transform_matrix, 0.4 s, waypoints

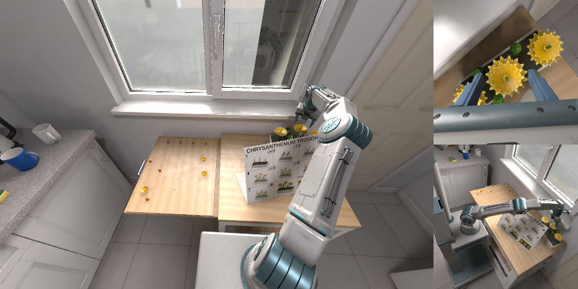R 745 -313 216, 26 -20 -94, -57 -82 2, 71. Base. Head 3 46. Camera 4 154 769, 70 3 -72, 5 -100 0
matrix: 0.780 -0.568 0.263 0.745 -0.531 -0.823 -0.203 -0.313 0.332 0.018 -0.943 0.216; gripper: 0.071
base: 0.000 0.000 0.000
head: 0.049 0.798

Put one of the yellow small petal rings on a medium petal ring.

matrix: 0.843 -0.465 0.269 0.732 -0.436 -0.885 -0.164 -0.244 0.315 0.020 -0.949 0.237; gripper: 0.057
